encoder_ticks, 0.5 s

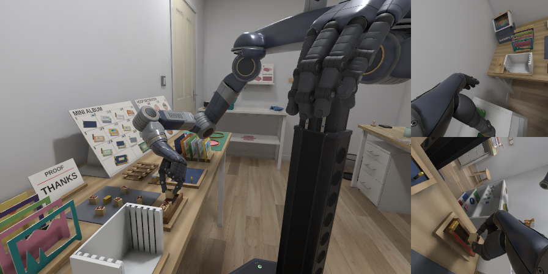R joints 49 38 -64 84 80 -93 -123, 446 -118 74, 35 35 -87, -70 71 0, 8, tips 15 30 124, 16 61 126, 7 45 63, -10 43 56, -22 42 51. L joints 74 90 -52 123 83 -97 46, 395 262 359, 0 0 -100, -100 0 0, 96, tips 15 12 123, 21 -106 124, 4 -106 125, -13 -107 122, -28 -104 102. Torso joints 634. Base. Camera 666 400 384, -53 -81 -26, -84 55 2
2606,2481,1316,2998,2963,987,649,8,15,30,124,16,61,126,7,45,63,-10,43,56,-22,42,51,2890,3067,1454,3453,2990,945,2566,96,15,12,123,21,-106,124,4,-106,125,-13,-107,122,-28,-104,102,634,0,0,2048

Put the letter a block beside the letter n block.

2601,2464,1309,2969,2946,1006,619,0,17,47,119,18,45,120,7,45,63,-11,44,55,-22,42,51,2890,3067,1454,3453,2990,945,2566,96,15,12,123,21,-106,124,4,-106,125,-13,-107,122,-28,-104,102,634,0,0,2048
